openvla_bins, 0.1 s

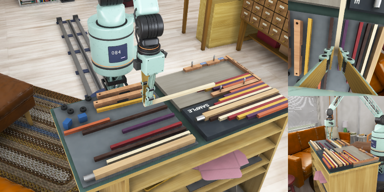R 15 14 1296, -1 80 60, 44 54 -72, 14. Camera 927, 0 -79 -61

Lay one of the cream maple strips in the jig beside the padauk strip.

142 121 138 128 128 128 12
